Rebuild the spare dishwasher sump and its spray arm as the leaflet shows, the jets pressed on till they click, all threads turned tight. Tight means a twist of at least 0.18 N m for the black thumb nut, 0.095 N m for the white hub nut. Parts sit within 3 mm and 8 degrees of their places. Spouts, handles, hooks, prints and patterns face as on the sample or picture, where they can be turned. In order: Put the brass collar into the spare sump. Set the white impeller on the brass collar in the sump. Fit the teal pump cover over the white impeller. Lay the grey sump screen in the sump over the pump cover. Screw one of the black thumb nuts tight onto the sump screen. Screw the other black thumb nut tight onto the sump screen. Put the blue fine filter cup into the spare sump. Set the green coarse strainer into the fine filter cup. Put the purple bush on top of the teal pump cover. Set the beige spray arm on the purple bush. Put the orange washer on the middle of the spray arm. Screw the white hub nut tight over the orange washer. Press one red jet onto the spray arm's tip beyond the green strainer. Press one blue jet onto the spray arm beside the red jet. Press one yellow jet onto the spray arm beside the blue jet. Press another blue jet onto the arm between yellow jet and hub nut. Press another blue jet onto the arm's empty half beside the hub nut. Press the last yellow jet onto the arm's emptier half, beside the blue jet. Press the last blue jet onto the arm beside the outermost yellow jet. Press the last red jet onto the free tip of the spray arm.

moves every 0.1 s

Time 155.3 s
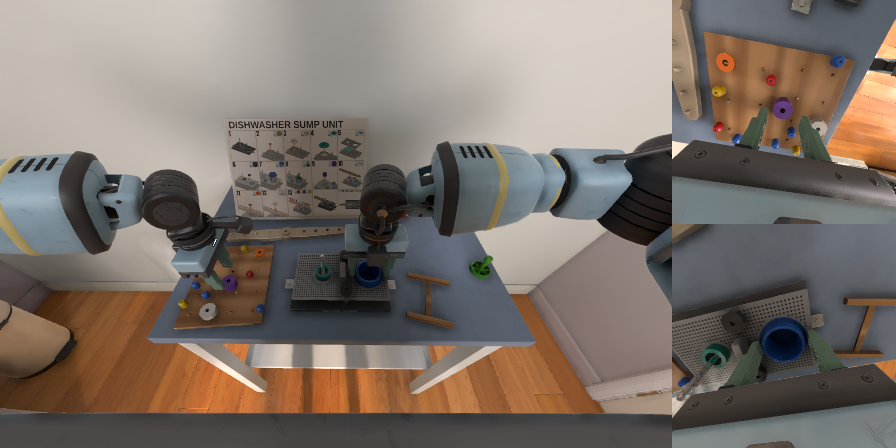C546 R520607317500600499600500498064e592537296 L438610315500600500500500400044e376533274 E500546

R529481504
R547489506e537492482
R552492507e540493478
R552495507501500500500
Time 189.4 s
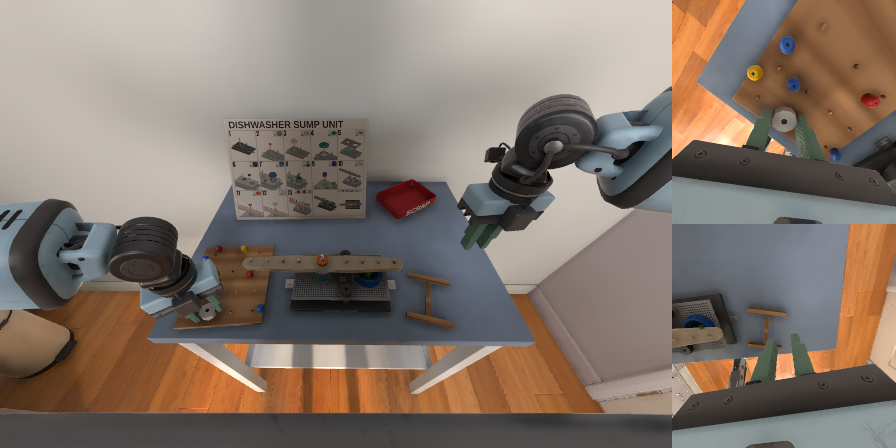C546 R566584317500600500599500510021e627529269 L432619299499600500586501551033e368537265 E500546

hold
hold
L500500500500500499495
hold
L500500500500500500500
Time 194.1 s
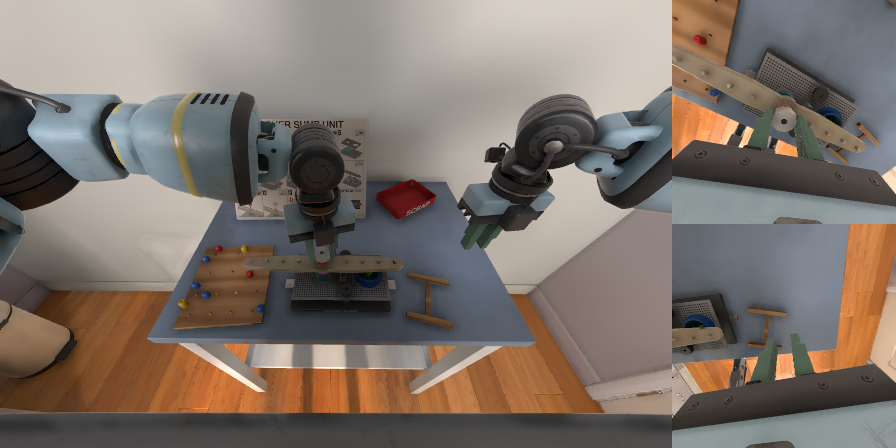C546 R566584317500600500599500510021e627529269 L493593317500600501599500516031e420525298 E500546

L501500500500555500500e498506501
L501500500500555500500
L501500500500555500500
L501500500500555501500e499506501
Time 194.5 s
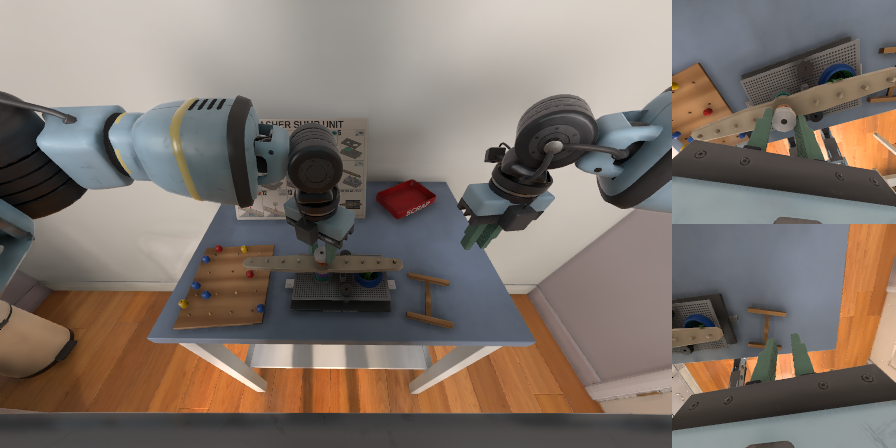C546 R566584317500600500599500510021e627529269 L493594317501600500579500439031e419528298 E500546

L501500500500555501500
L501500500500555500500
L501500500500554500500e500505501
L501500500500554500500
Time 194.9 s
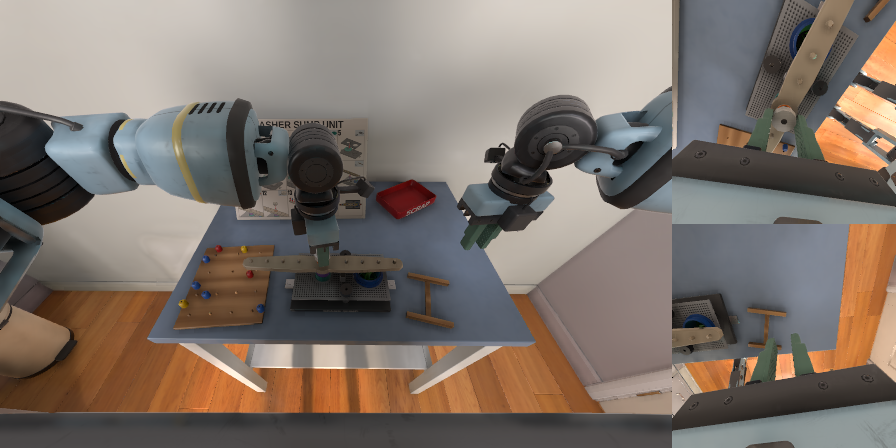C546 R566584317500600500599500510021e627529269 L493594317501600500520500402031e418531299 E500546

L501500500500555500500e501504501
L501500500500555500500
L501499500500555500500
L501499500500555500500e502504501
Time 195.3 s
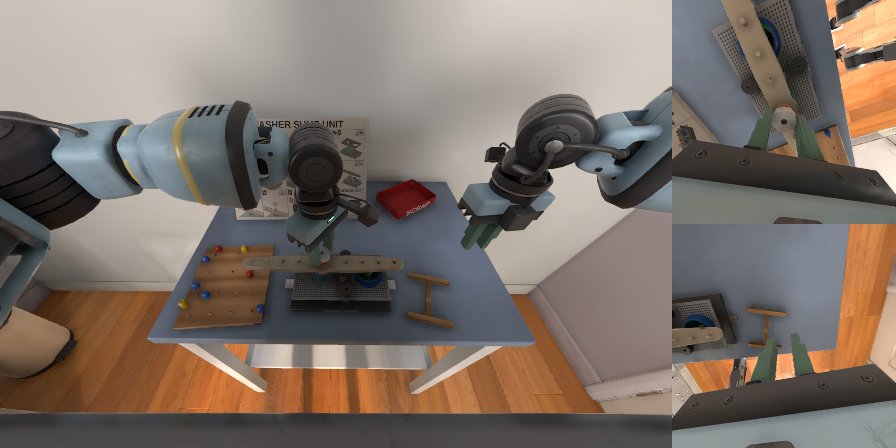C546 R566584317500600500599500510021e627528269 L493594317500600499434500425031e418533299 E500546

L501499500500555500500
L501499500500555500500e503503501
L501499500500554501500
L501499500500554501500e503502501
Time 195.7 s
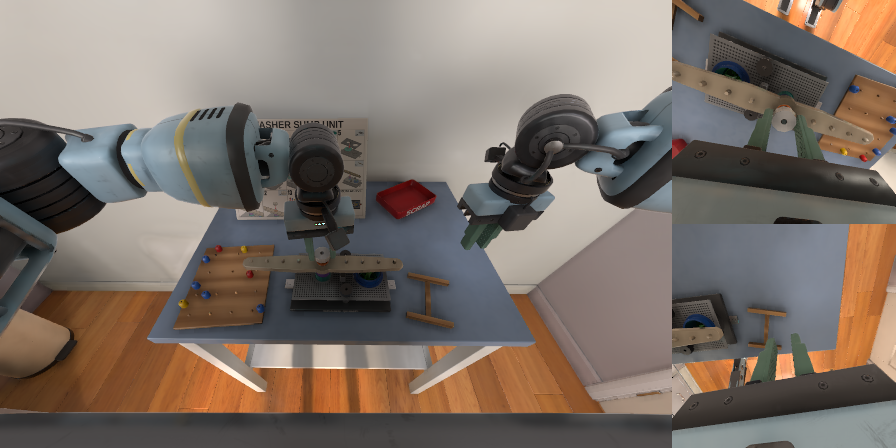C546 R566584317500600500599500510021e627529269 L493594317500600499400500497031e418535299 E500546

L501499500500555500500
L501499500500555501500e503503501
L501499500500555501500
L501499500500555500500e501500500
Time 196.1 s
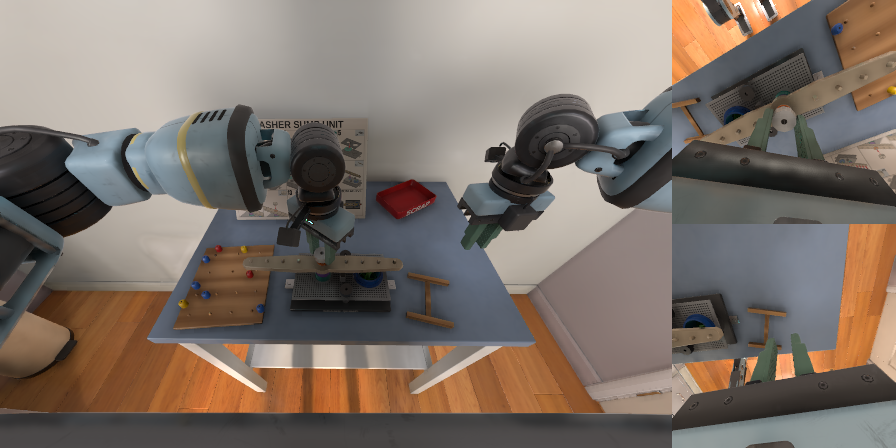C546 R566584317500600500599500510021e627529269 L493594317499600499430500571031e419537299 E500546

L501499500500551500500
L501499500500532500500
hold
hold
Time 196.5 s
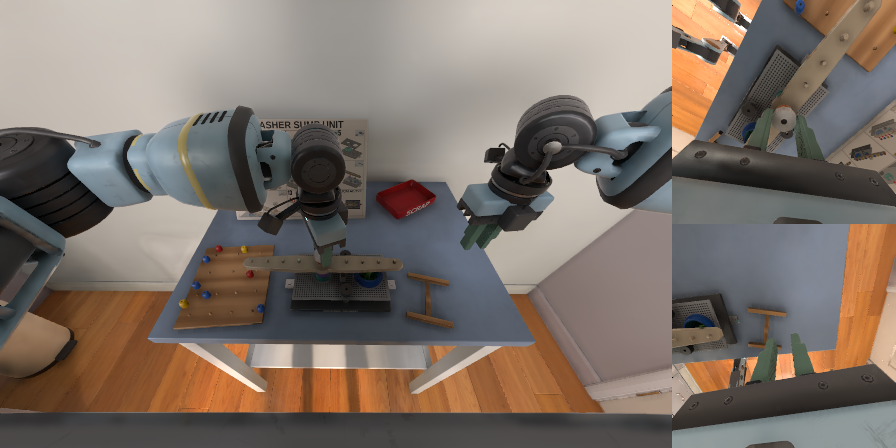C546 R566584317500600500599500510021e627529269 L493594317499600500462500592031e419537299 E500546

hold
L501499500500500500510
L501499500500500500509
hold
hold
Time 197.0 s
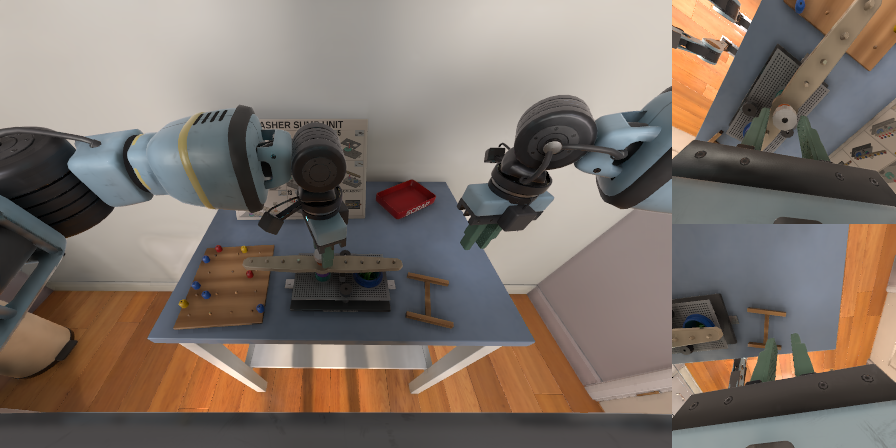C546 R566584317500600500599500510021e627529269 L493594317499600500462500592040e419537300 E500546

hold
hold
L500501500500488500500
L500501500501468500500
L500501500501454500500e500497500
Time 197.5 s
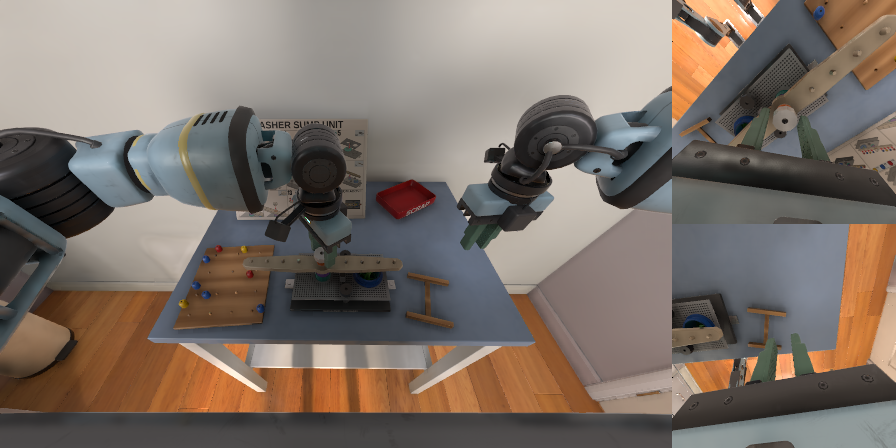C546 R566584317500600500599500510021e627529269 L493594318499600500443500582040e419537300 E500546

L500500500500449499500
L500500500500449499500e498494499
L500500500500449500500
L500500500500449500500
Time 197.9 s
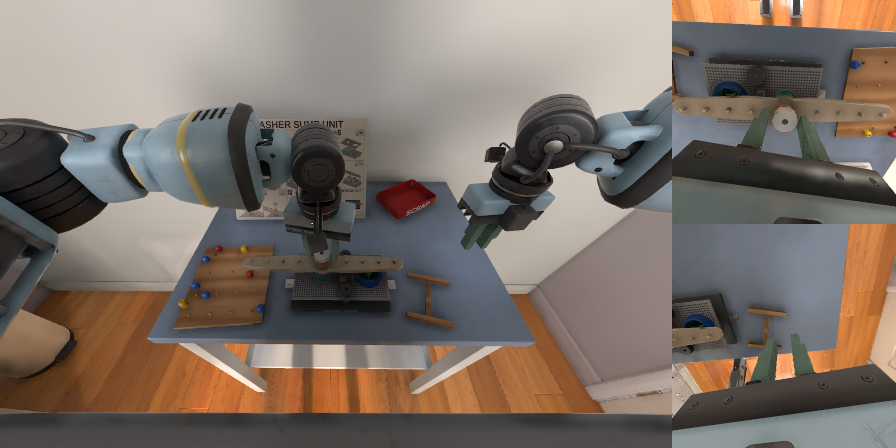C546 R566584317500600500599500510021e627529269 L493594317500600500401500510040e419535299 E500546

L500500500500449500500
L500500500500448500500e499494499
L500500500500448500500
L500499500500449500500
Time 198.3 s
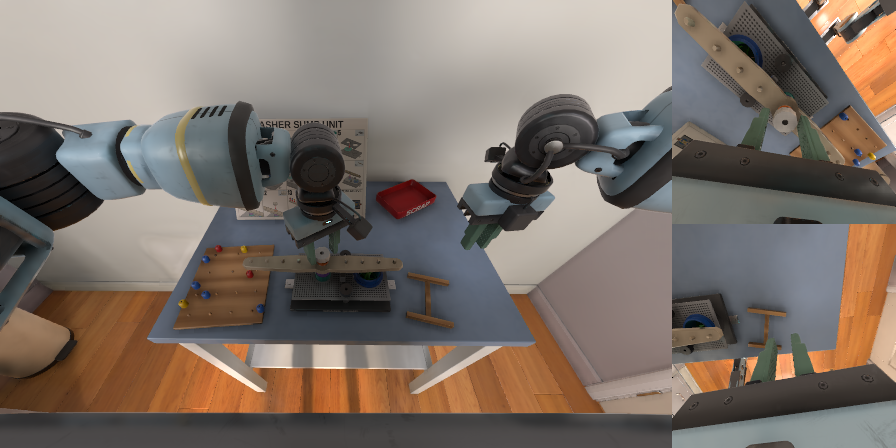C546 R566584317500600500599500510021e627529269 L493594318500600499422500438040e419533299 E500546

L500500500500449500500
L500500500500449500500e500494499
L500500500500449500500
L500500500500449500500
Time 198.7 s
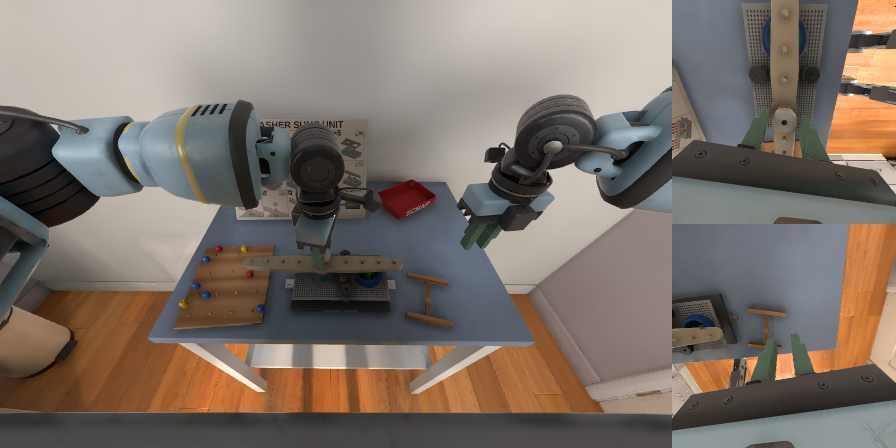C546 R566584317500600501599500510021e627529269 L493594318500600500477500403040e419532299 E500546

L499501500500448500500e499495499
L499500500501448500500
L500499500501449500500
L501500500500449499500e501493499
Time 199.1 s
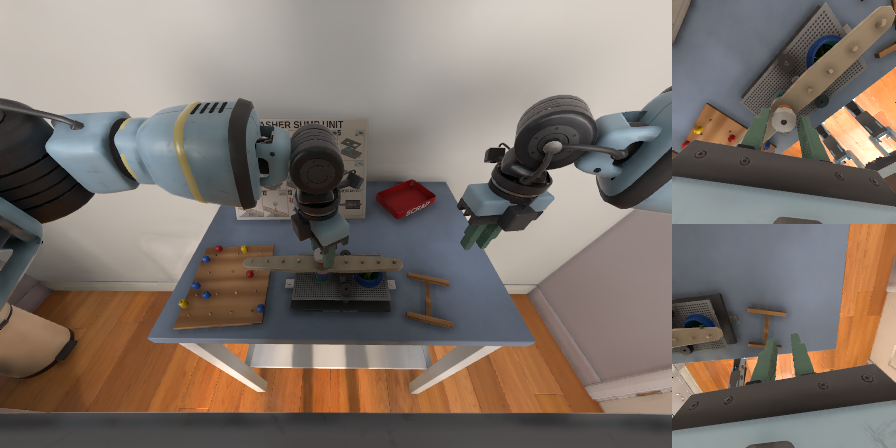C546 R566584317500600500599500510021e627529269 L493594318500600500559500419040e419530299 E500546

L500500500500449499500
L500500499500449500500
L500500500500449500500
L500500500500448500500e503493499
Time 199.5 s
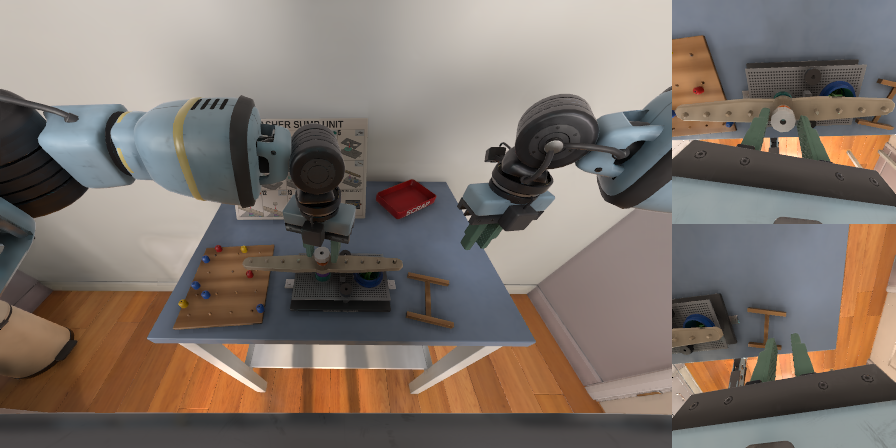C546 R566584317500600500599500510021e627529269 L493594317500600501598500483040e419528298 E500546

L500500500500448500500
L500500500500449500500e501491498
L499501500500449500500
L500499500501449500500
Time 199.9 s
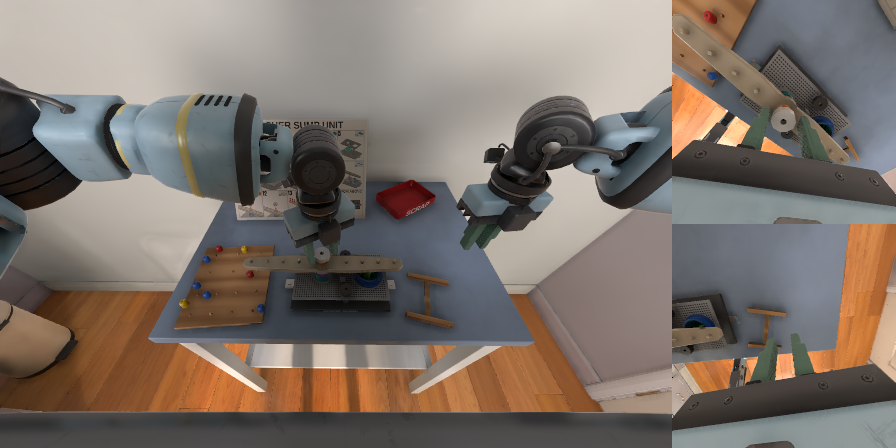C546 R566584317500600501599500510021e627529270 L493594318500600500588500548040e420525298 E500546

L500501500500449500500e502494499
L500500500500449500500
L500500500501448500500e502491498
L500499500501460500500
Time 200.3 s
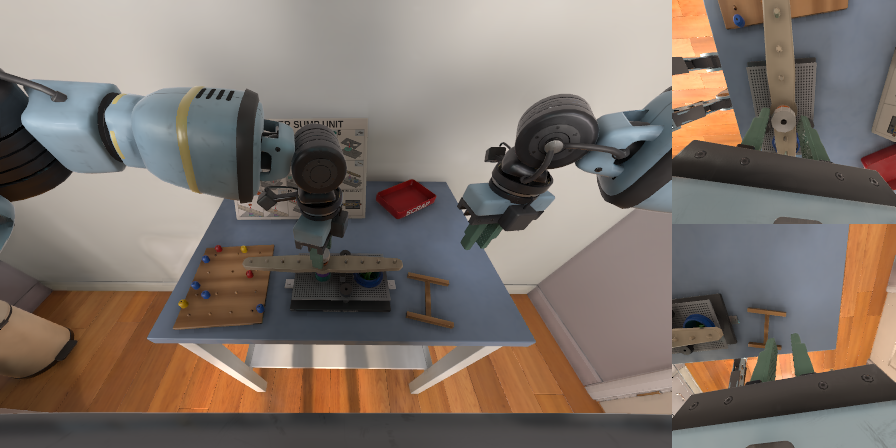C546 R566584317500600501599500510021e627529269 L493594318499600501522500598040e421521297 E500546

L500500500500481499500
hold
L500500500500500500500
L500500500500500500487
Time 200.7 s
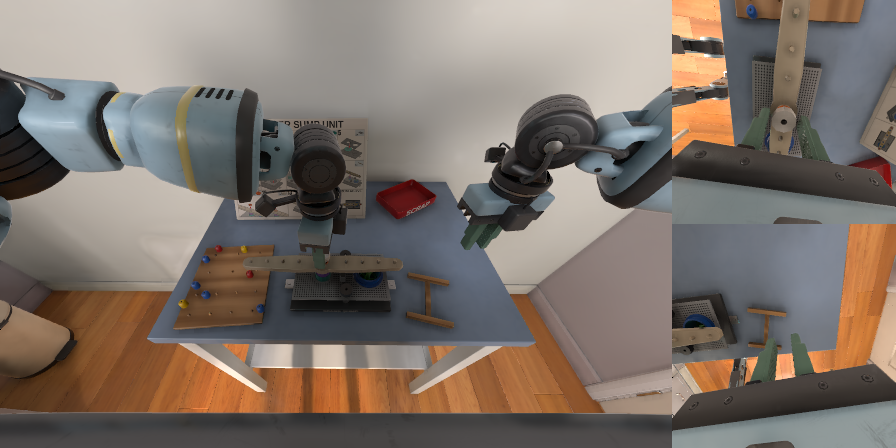C546 R566584317500600500599500510021e627529269 L493594317500600500513500599040e421521297 E500546

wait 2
L500500500
hold
L500500500500500501497
hold
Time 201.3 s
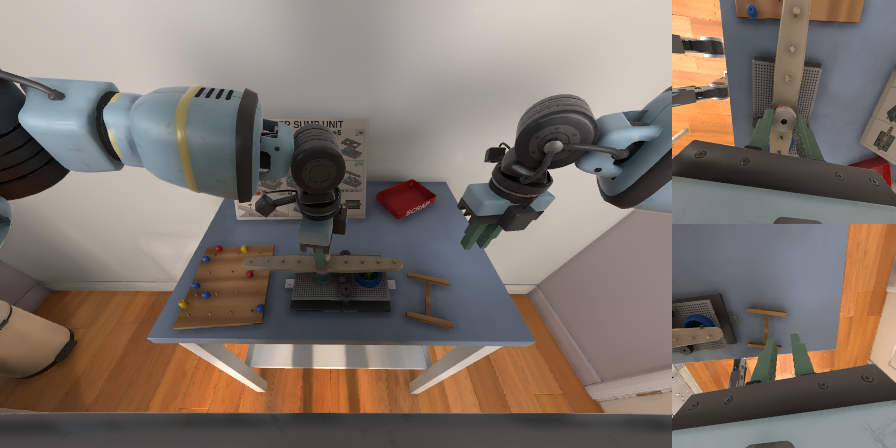C546 R566584317500600500599500510021e627529269 L493594317499600500513500599030e422521297 E500546

L500500500500500500500
hold
L500500500500512500500
L500500500500532500500e499504501
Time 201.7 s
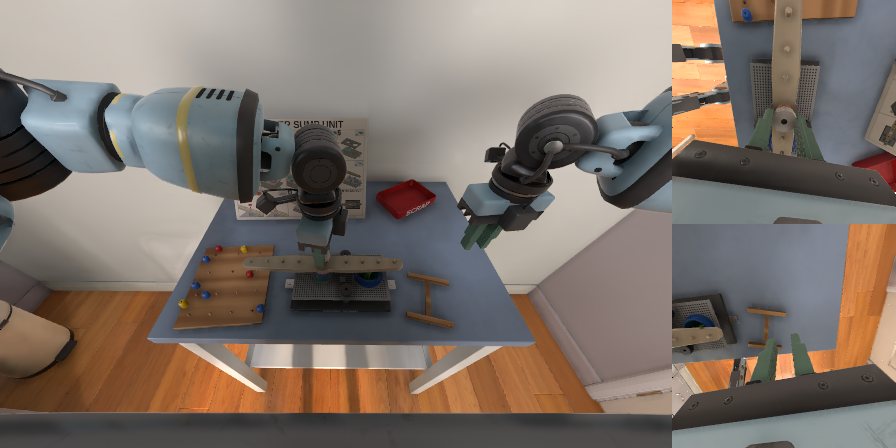C546 R566584317500600500599500510021e627529269 L493594317499600500520500598030e421521297 E500546

L500500500500546500500
L500500500500551500500
L500500500500551500500e497506501
L500500500499551500500
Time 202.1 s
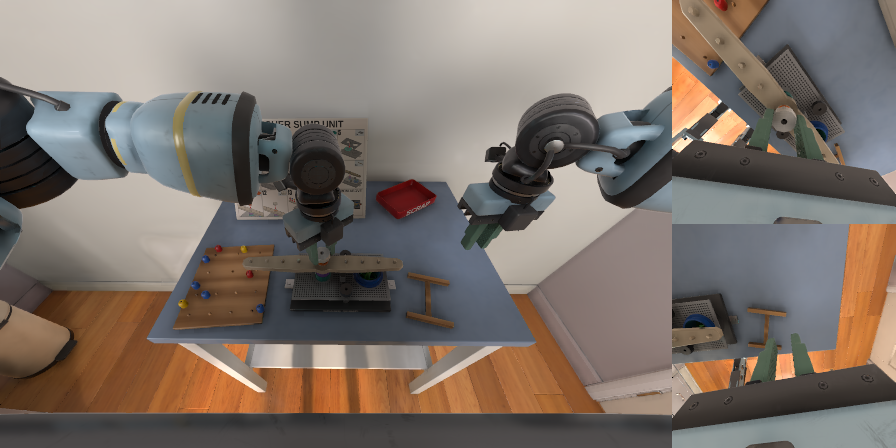C546 R566584317500600501599500510021e627529269 L493594317500600501585500553030e420524297 E500546

L500500500499552500500
L501500500500552500500e498506501
L501500500500551500500
L501499500500551500500
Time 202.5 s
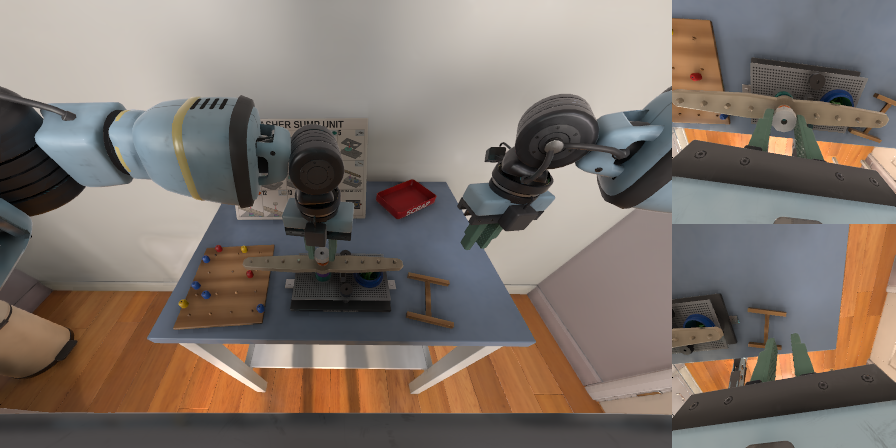C546 R566584317500600500599500510021e627528269 L493594317500600501598500479030e419527298 E500546

L501499500500551500500e499506501
L501499500500552500500
L501499500500552500500e502503501
L501499500500551501500
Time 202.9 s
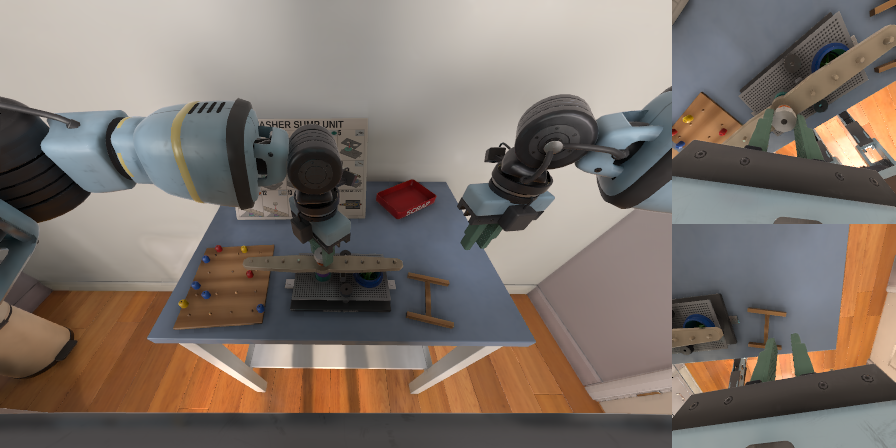C546 R566584317500600500599500510021e627529269 L493594317501600500555500417030e418530298 E500546

L501499500500551501500
L501499500500551500500e501504501
L502499500500552500500
L502499500500552500500
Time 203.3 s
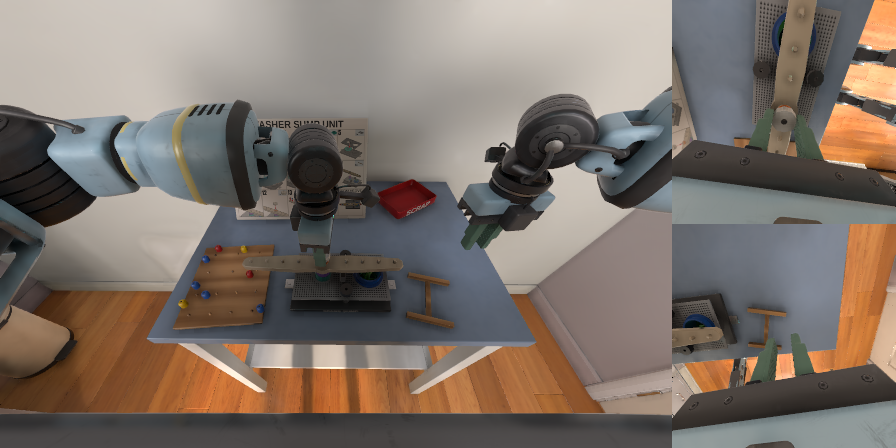C546 R566584317500600500599500510021e627528269 L493594317501600500482500402030e418532299 E500546

L502499500500551500500e502504501
L502499500500551500500
L502499500500552500500e500501500
L501499500500552500500
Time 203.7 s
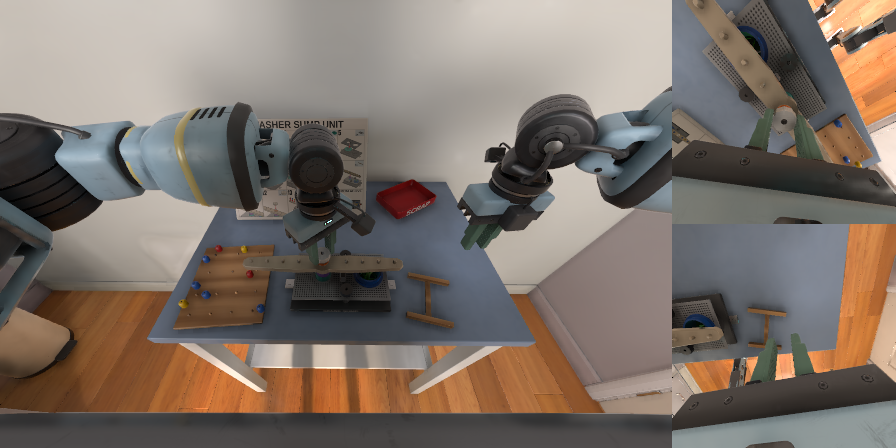C546 R566584317500600500599500510021e627529269 L493594318500600499425500434030e418534299 E500546

L501499500500551500500
L501499500500551500500
L501499500500552500500e503502501
L501498500500552500500
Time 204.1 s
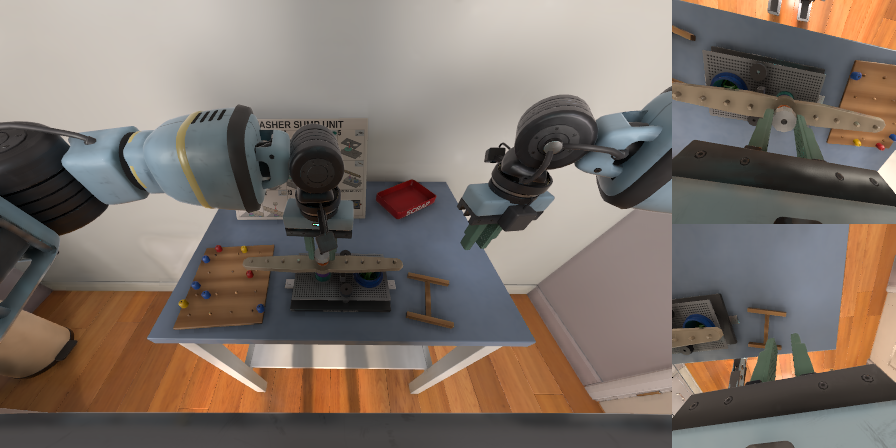C546 R566584317500600500599500510021e627529269 L493594318500600499401500515030e418536299 E500546

L501498500500551500500
L501498500500551501500e501499500
L501498500500551501500
L501498500500552500500
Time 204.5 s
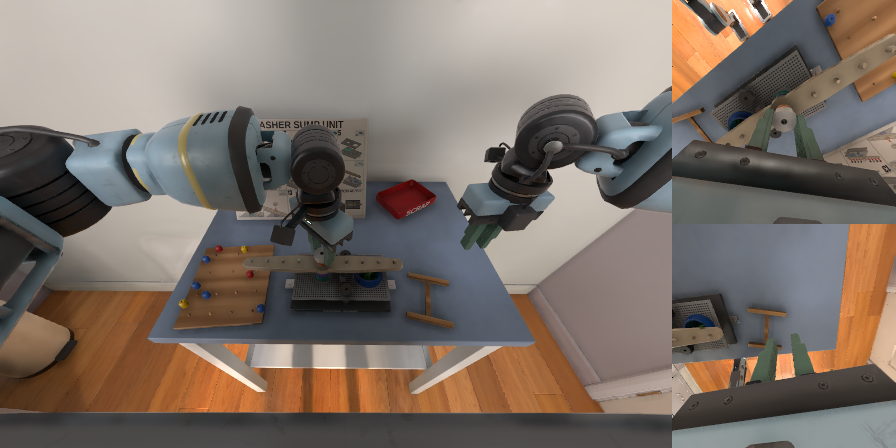C546 R566584317500600501599500510021e627529269 L493594318500600500439500579030e419537299 E500546

L501498500500540500500
L501498500500519500500
L501498500500505500500
hold
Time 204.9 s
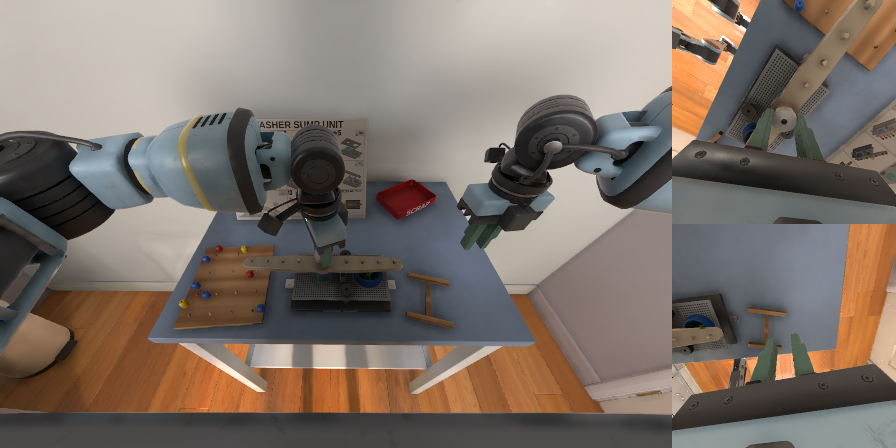C546 R566584317500600500599500510021e627529269 L493594317500600500463500593030e419538299 E500546

hold
L501498500500500500511
hold
hold
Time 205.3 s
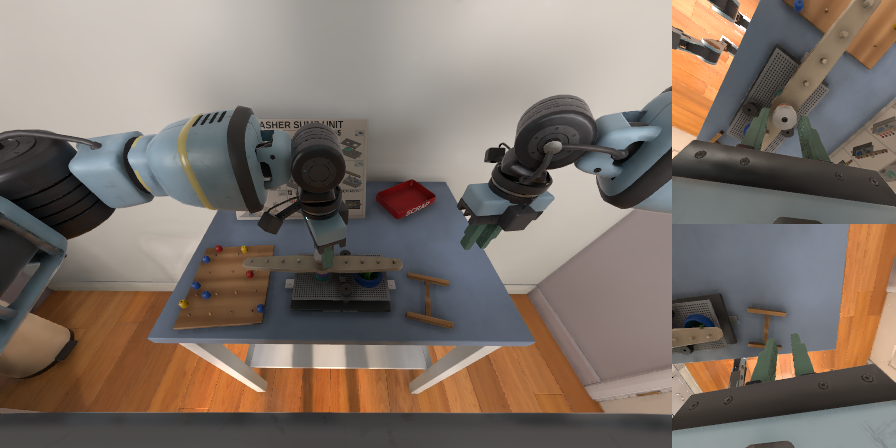C546 R566584317500600500599500510021e627529269 L494594318500600500463500593041e419538300 E500546

hold
L499501500
hold
L500501500500488500500e500496500
L500501500500468500500
